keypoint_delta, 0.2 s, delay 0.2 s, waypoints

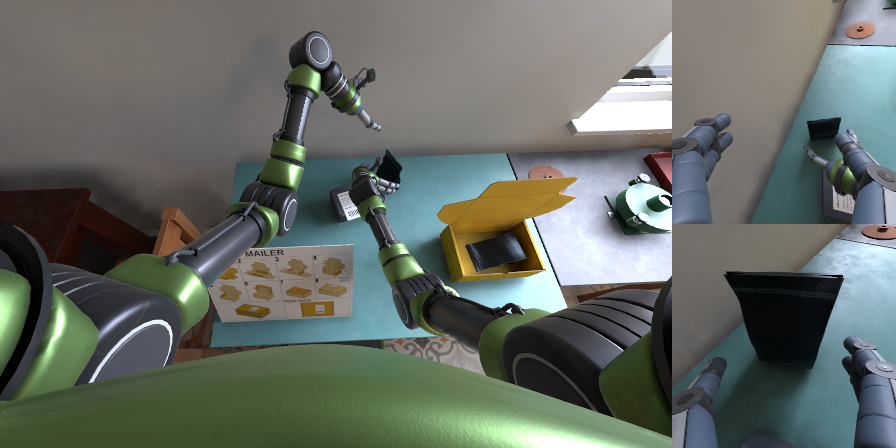R 166 817 582, 57 64 51, 67 0 -75, 126, tips 0 -73 145, 12 72 147, -12 72 147. L 92 538 623, 54 68 50, 38 33 -86, 113, tips 0 66 146, 12 -65 147, -12 -64 147. Base. Camera 1692, 0 90 43, 100 0 0

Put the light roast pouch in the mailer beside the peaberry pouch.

R536538529496500501500500504t500500500i500499500m500500500 L500500500502501496498498504t500499500i500500500m500500500 B500500500
